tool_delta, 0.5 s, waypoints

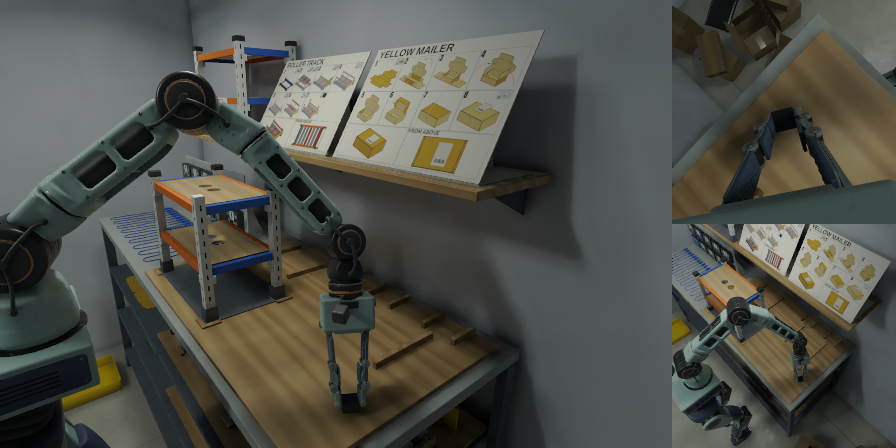R 28 518 596, 4 95 -30, -99 0 -13, 31. Base. Camera 568, 0 30 95, 100 -1 0

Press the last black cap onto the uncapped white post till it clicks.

R429598346489500537489 B500500500
